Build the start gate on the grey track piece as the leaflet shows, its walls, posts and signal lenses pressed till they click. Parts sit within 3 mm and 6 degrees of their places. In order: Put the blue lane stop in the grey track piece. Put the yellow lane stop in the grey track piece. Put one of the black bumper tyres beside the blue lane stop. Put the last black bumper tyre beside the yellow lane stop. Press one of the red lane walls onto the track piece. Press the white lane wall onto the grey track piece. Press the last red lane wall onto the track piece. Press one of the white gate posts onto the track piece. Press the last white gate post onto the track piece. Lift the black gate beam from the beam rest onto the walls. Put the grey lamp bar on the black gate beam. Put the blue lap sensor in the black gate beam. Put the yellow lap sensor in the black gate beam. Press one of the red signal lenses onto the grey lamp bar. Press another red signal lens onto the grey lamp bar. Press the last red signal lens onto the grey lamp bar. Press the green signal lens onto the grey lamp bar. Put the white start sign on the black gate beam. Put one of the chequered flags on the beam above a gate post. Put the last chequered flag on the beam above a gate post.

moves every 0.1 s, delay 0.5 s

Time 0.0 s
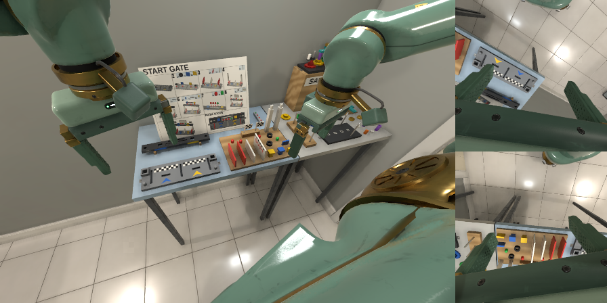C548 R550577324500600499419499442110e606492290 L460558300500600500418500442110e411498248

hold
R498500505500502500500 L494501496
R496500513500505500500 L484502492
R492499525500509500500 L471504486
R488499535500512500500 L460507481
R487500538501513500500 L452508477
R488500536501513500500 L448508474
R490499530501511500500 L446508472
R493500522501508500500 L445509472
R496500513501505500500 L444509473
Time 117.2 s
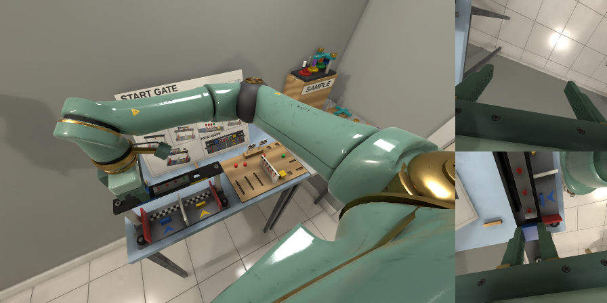C548 R447597300499600500545501411031e512550332 L375574259500600500419500442110e378513188

R524483508
R542490514500500500507
R556497518
R562502520
R563504521
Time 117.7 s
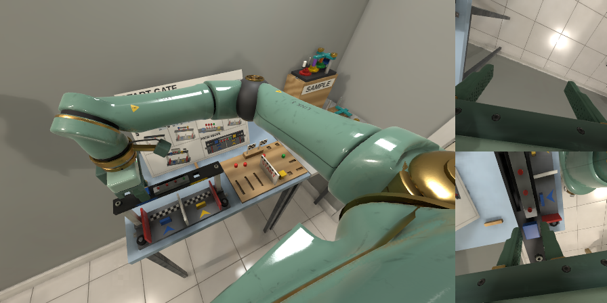C548 R448594300499600500545501411029e512549333 L375574259500600500419500442110e378513188

R562505521
R563505521
R563505521
R562505520500500498500
R562505520
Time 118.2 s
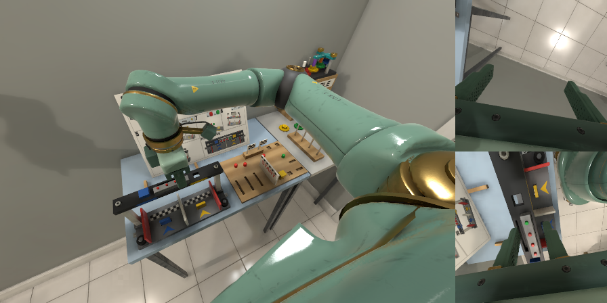C548 R472591309498600501545501411036e534547341 L375574259501600500418500442110e378513188

R563504521
R563505521
R563507521
R561512520
R555524518
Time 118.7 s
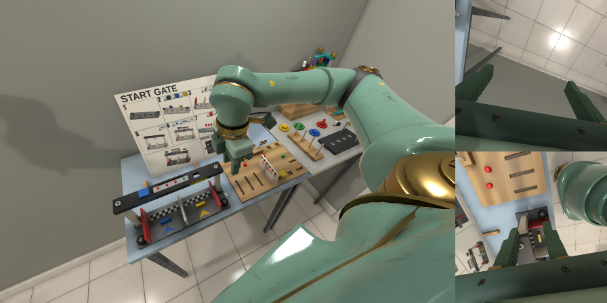C548 R507594321499600500545501411036e578546337 L375574259501600500418500442110e378513188

R546536515
R531541510
R517541506
R507533502
R502523500
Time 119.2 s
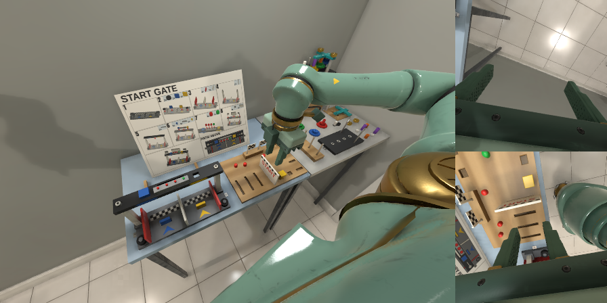C548 R538600332499600500545500411036e609540315 L375574259501600500418500442110e378513188

R500512500
hold
hold
hold
hold
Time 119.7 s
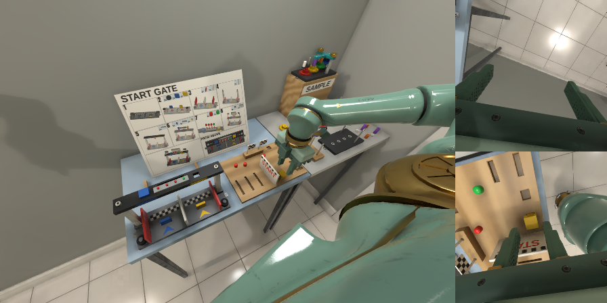C548 R547619334499600499545500410036e612539312 L375574259500600500419500442110e378513188

R500506499
R500512499
R500514499
R500512500
hold
R500502499
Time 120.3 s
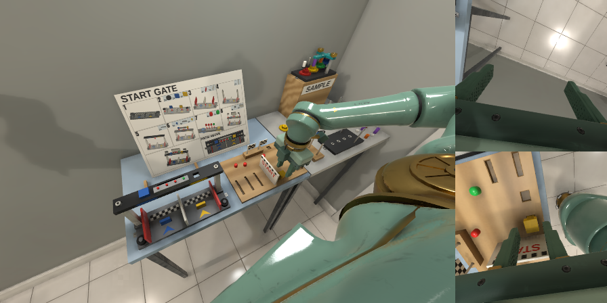C548 R547621335499600500544500410036e611540312 L375574259500600500419500442110e378513188

R500500499
R500499500500501501464
R500499500
R500500500500500500500
hold
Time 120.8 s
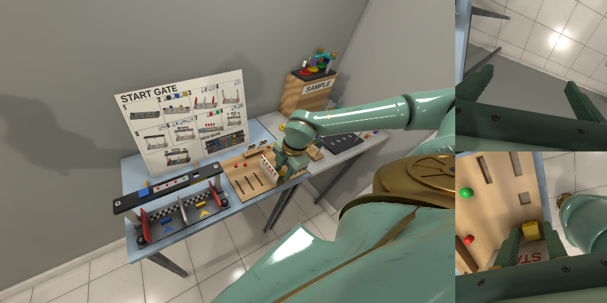C548 R547626334499600500545500410036e610541314 L375574259500600500418500442110e378513188

R500498500
R500489500
R499477499
R496461498
R490451497
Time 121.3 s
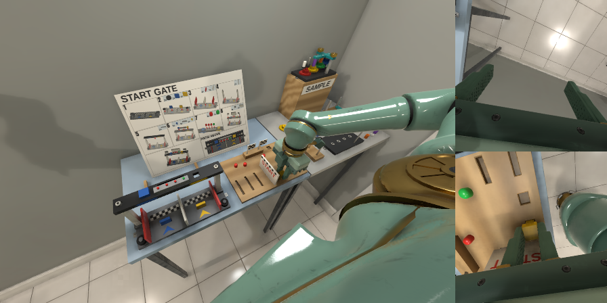C548 R547626334499600499544500410021e610541313 L375574259500600500419500442110e378513188

R478448494
R466451490
R454460487
R446470485e453511544
R441479483e442508546
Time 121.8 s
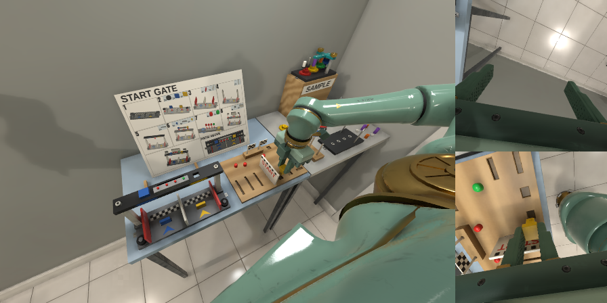C548 R545611334499600500544501410021e612538311 L375574259500600500419500442110e378513188

R438483483
R438485482
R438485482
R439485482
R441487483
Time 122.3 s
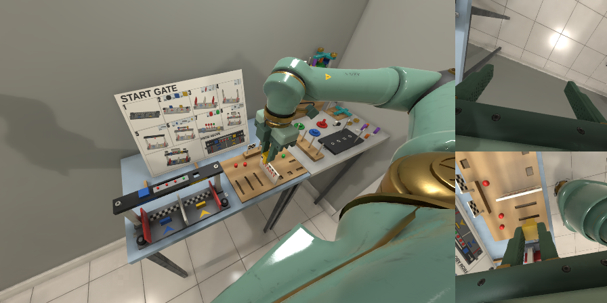C548 R522591327500600500544500410021e594542329 L375573259500600500418500442110e378512187

R448493485
R457500488
R474509493
R489515497
R499512500
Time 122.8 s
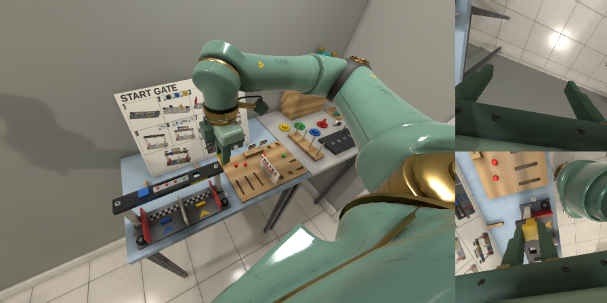C548 R490584318501600500544500410021e557542342 L375573259500600500419500442110e378512187

hold
hold
hold
R500501499
R500503499500499500500
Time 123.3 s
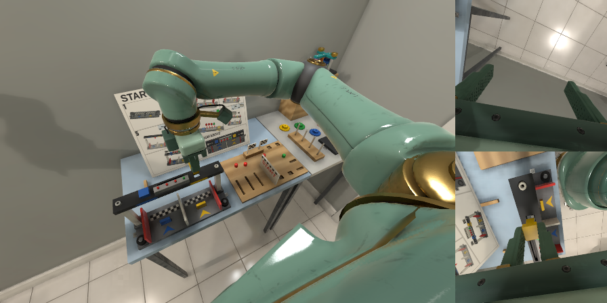C548 R478588315500600500544500410021e544545342 L375573259500600500418500442110e378512187

R500505499
R500505500
R501504500
R501504500
R500505500
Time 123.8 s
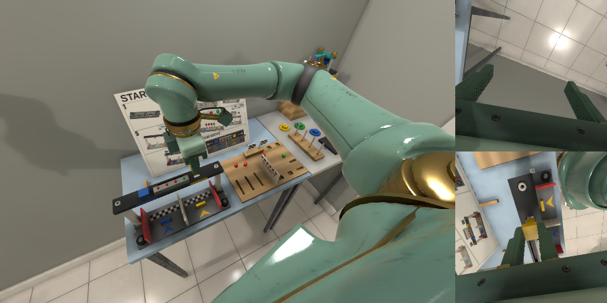C548 R477588315500600500545500411021e544546342 L375573259500600500419500442110e378512187

R500505500
R500505499
R501505499
R500504500
R500504500
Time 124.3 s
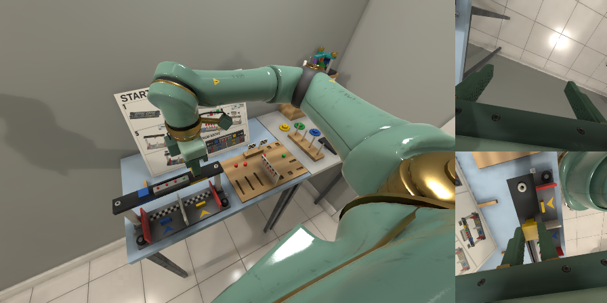C548 R478591315500600500545500411021e544547342 L375573259500600500419500442110e378512187

R500504500
R501505500
R501505500
R501505499
R500503499
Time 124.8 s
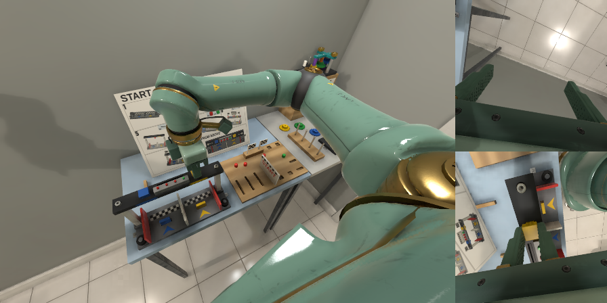C548 R477594315500600500545500411021e544549342 L375573259500600500419500442110e378512187

R500502500
hold
hold
R501501500
R501500500500500500510
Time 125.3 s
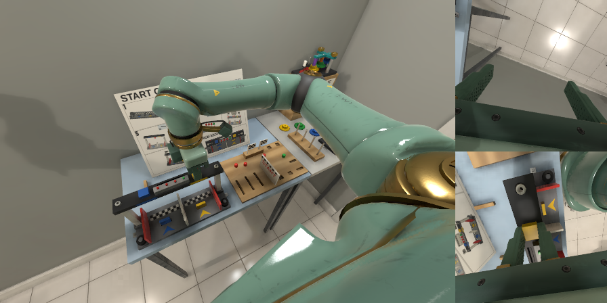C548 R477596315500600500545500411021e544550342 L375573259500600500419500442110e378512187

R500499500500500500508
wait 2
R501498499
R502490501
R505482505
R516485517
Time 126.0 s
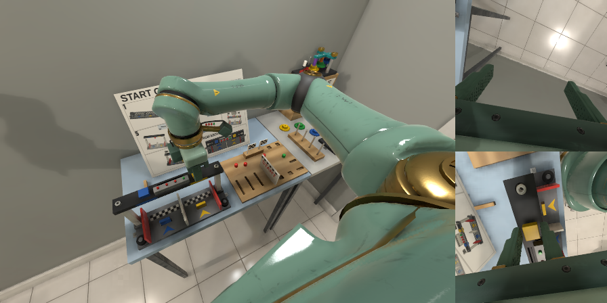C548 R477596315500600500545500411029e544550342 L375573259500600500418500442110e378512187

R529494530
R538504540
R541511544
R541519543
R538527540
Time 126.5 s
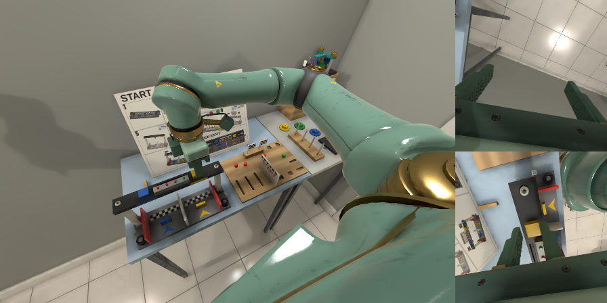C548 R481591318500600500545500411029e548547342 L375573259501600500419500442110e378512187

R531539533
R523547524
R513547514
R506542507501501500500
R502532502
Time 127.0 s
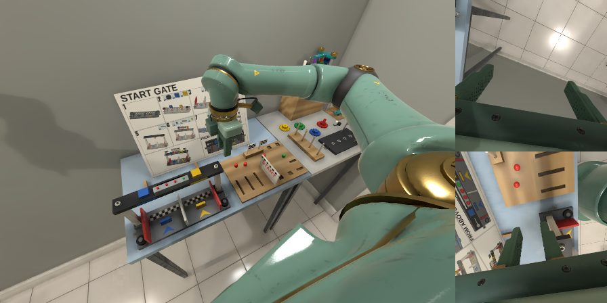C548 R500598340499600499545500411029e573547339 L375573259501600500418500442110e378512187

R500522500
R500511500
R500504499
hold
hold
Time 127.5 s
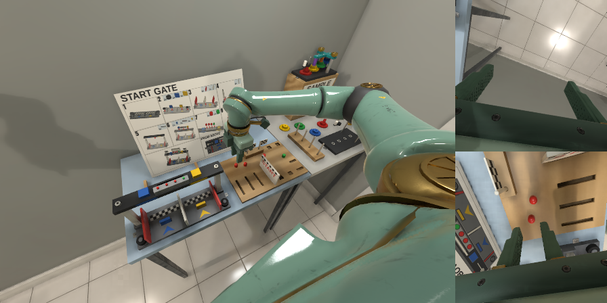C548 R507620347500600500544500410029e578556335 L375573259500600500419500442110e378512187

R500499500
hold
R500503500
R500509499e497500500
R500513498
R500513499500500500500
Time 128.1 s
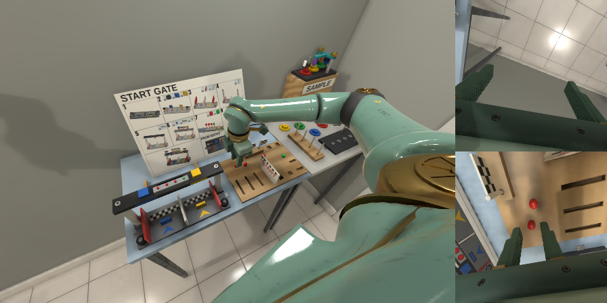C548 R507623347499600500544500410029e578557335 L375573259500600500419500442110e378512187

R501510499
hold
R500500500
hold
R500500500500500500471
hold
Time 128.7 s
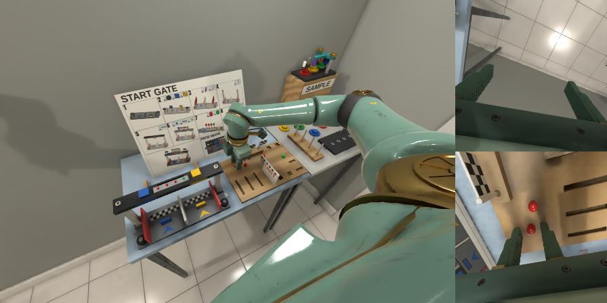C548 R506629347499600500544500410029e577559335 L375574259500600500419500442110e378513188

hold
hold
R500494499
R500483499
R498469498
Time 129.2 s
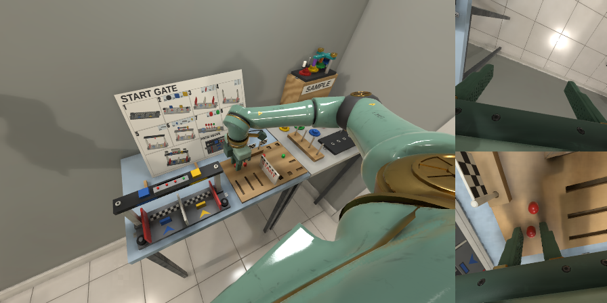C548 R506630347499600500544500410013e577559335 L375574259500600500418500442110e378513188

R496455496
R492447493
R485443487
R476447479
R467455471
R460468464
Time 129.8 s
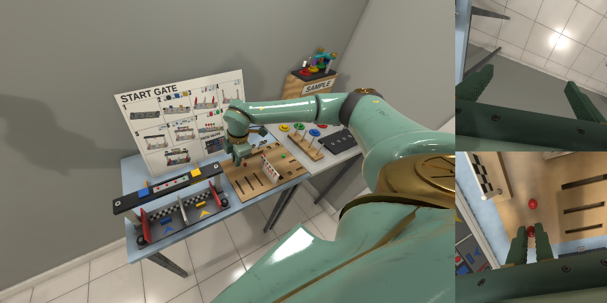C548 R506621346499600500544500410013e577554336 L375574259500600500419500442110e378513188

R454478460
R453486459
R452488458
R452488458
R453488459
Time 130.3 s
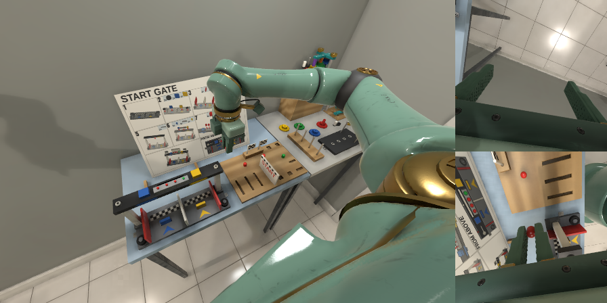C548 R494595336500600500544500410013e564546341 L375574259500600500419500442110e378513188

R456492462
R463499467
R474507476
R487514488
R496514497
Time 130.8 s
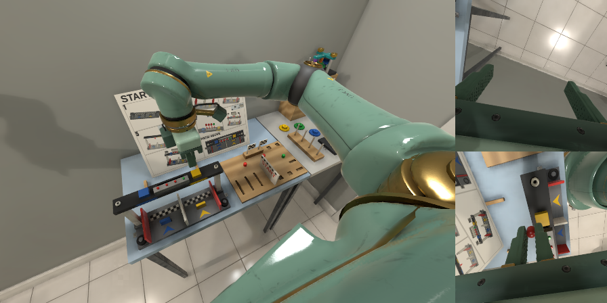C548 R470587315501600501544500410013e533545341 L375574259500600500419500442110e378513188

hold
hold
hold
hold
R501502500
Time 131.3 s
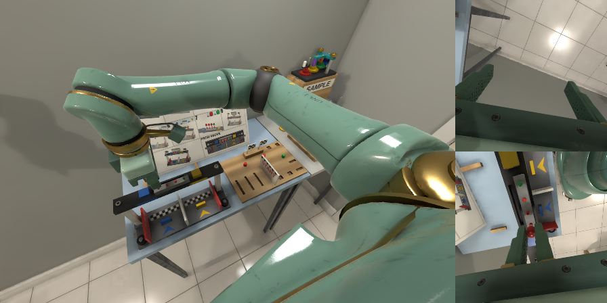C548 R456590302500600500544500410013e519547336 L375574259500600500418500442110e378513188

R500505500
R500506500
R501505499
R501504499
R500505500
R500505500
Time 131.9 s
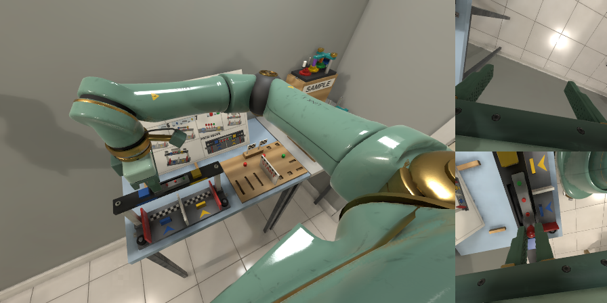C548 R456591303500600500544500410013e519548336 L375574259500600500419500442110e378513188

R500507500
R500509500
R500510500
R501512500
R501514500
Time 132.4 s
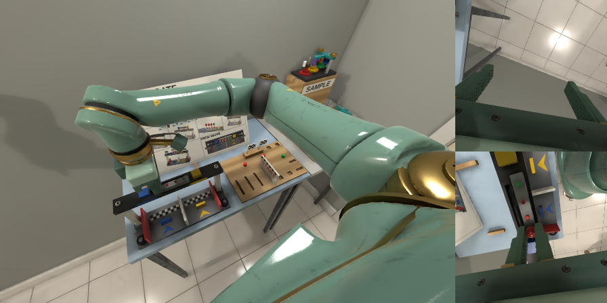C548 R455594303500600500544500410013e519550336 L375574259500600500419500442110e378513188

hold
hold
R501507500
R501501500500500499510
R500500500500500499508
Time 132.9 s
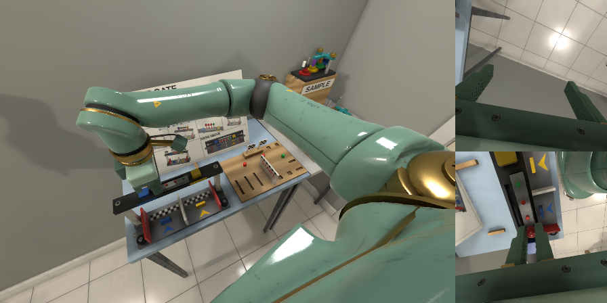C548 R455594303499600501544501410013e519550336 L375574260500600500419500442110e377513188

hold
hold
R501497500
R501490500
R503482502
R515481510
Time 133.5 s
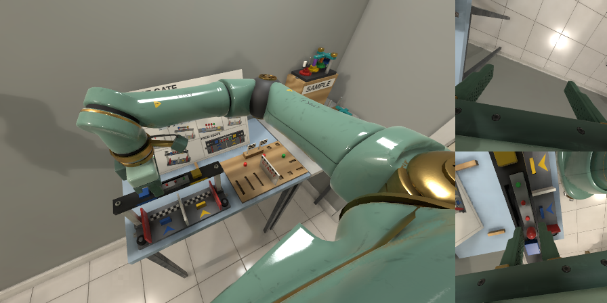C548 R456594303500600501544500410021e519550336 L375574259500600500418500442110e378513187

R528486521500500500507
R539496530
R545505534
R548509535
R548509535
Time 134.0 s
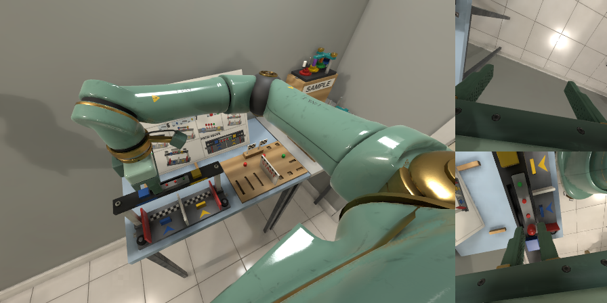C548 R457589303500600501545501410021e522546337 L375574259500600500419500442110e378513188

R548509535
R548510536
R548510536
R547512535
R544519532
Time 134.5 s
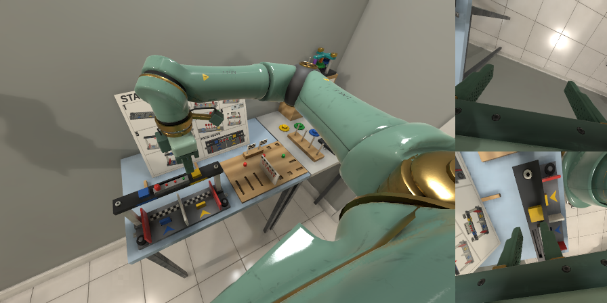C548 R478590320500600500544501410028e549546342 L375574259501600500418500442110e378513187

R541528530
R532538524
R524545517
R514544510
R506539505
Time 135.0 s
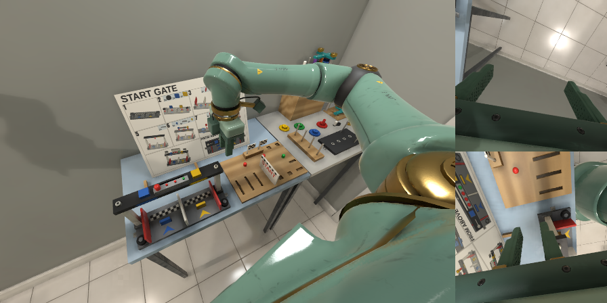C548 R502596338500600500544500410028e577546337 L375574259501600500418500442110e378513188

R502530501
R501521499
R500510500
hold
hold
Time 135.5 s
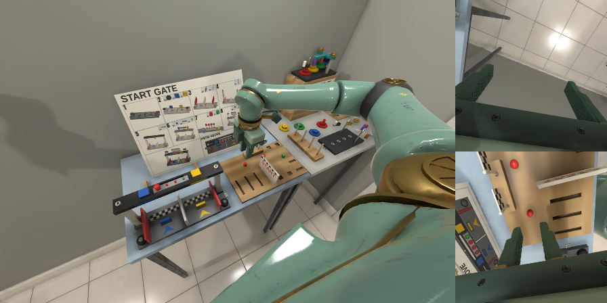C548 R515616348500600500544500410028e585553333 L375574259500600500419500442110e378513188

R500499499
R500500499
R500506499
R500512499
R500514500
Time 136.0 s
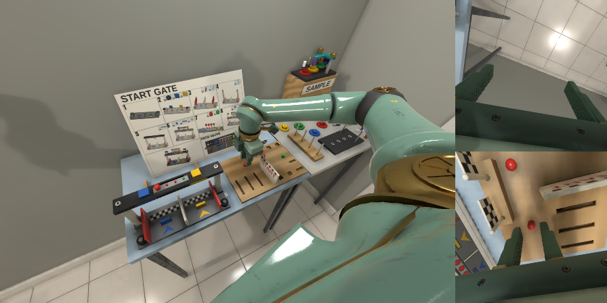C548 R515624348500600500544500410028e585555332 L375574259500600500419500442110e378513188

R501512500
R500507500
R500502499
hold
R501499500500500500472
hold
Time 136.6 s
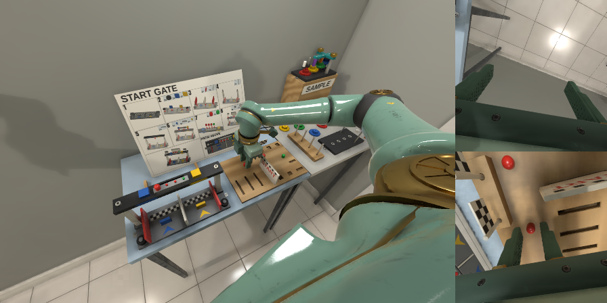C548 R515629348500600500544500410028e584557332 L375574259500600500418500442110e378513188

hold
R500500499
R500498499e499496502
R500490499
R499480500
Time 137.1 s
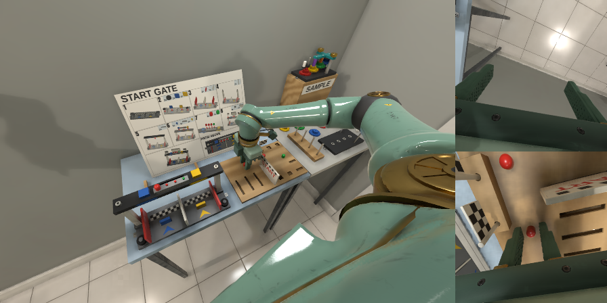C548 R515630348500600500544500410013e584557332 L375574259500600500419500442110e378513188

R498467498
R496457496
R491449493
R485447488
R476451481
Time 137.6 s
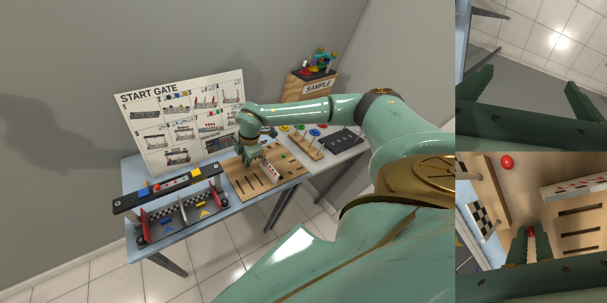C548 R515625348500600500544500410013e585555332 L375574259500600500418500442110e378513187

R469458475
R462469470
R457479466
R454486464
R454488464e447497509
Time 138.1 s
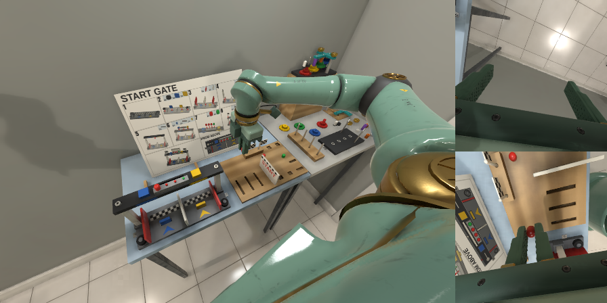C548 R509601343500600501544501410013e581547335 L375574259500600500419500442110e378513188

R454489464e445496505
R454489464
R455490464
R457492465
R463498471
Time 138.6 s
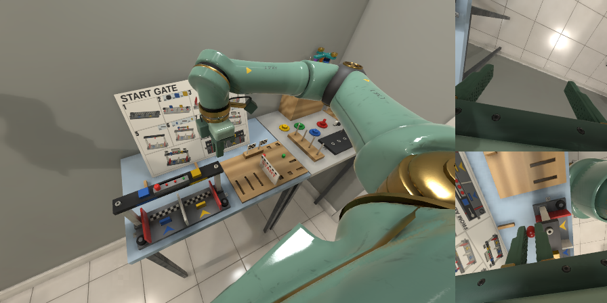C548 R487590326501600501544500410013e557545342 L375574259500600500419500442110e378512187

R472505477
R484512487
R494514495
R499510499
hold
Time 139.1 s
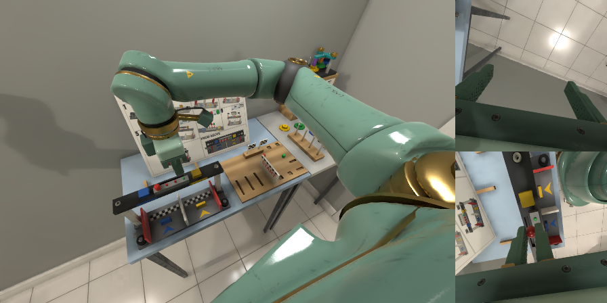C548 R465586308501600501544500410013e529543340 L375574259500600500419500442110e378512188

hold
hold
R501501500
R500503500
R500504500
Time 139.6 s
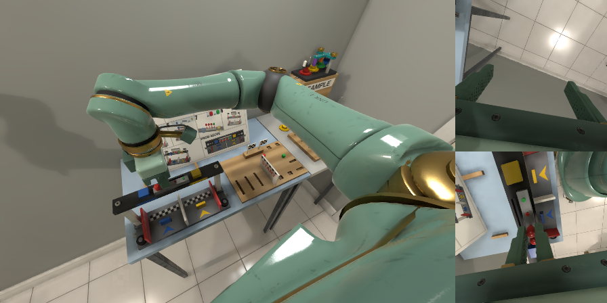C548 R460591305500600501544500410013e524547338 L375574259500600500418500442110e378513187

R500504500
R501505500
R501505500
R500505499
R500505499
R500507500
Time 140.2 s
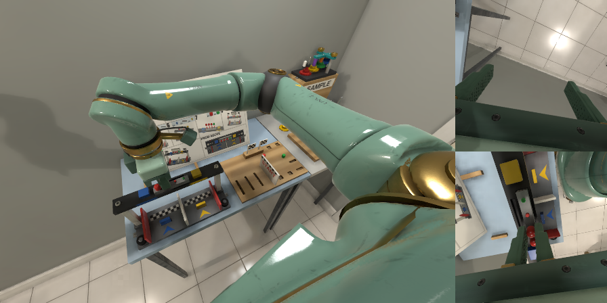C548 R460592305500600500544500410013e524548338 L375574259500600500419500442110e378513187

R500509500
R500511500
R501513500
R501514500
hold
